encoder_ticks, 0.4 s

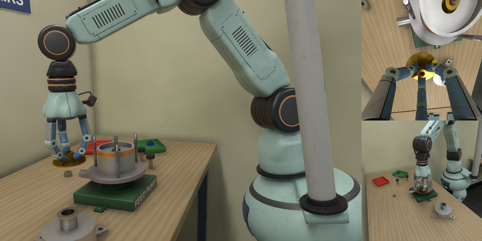R joints -30 22 87 -6 62 -108, 444 259 144, -1 -1 -100, -77 63 0, 15, tips 0 -15 146, 14 8 147, -14 8 146. Torso joints 165. Base. Camera 26 799 356, 25 -95 -20, -97 -26 0
1702,2299,3040,1975,2752,824,15,0,-15,146,14,8,147,-14,8,146,165,0,0,2048

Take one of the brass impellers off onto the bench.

1676,2439,2931,1969,2719,855,0,0,1,138,-6,-5,133,6,-3,134,165,0,0,2048
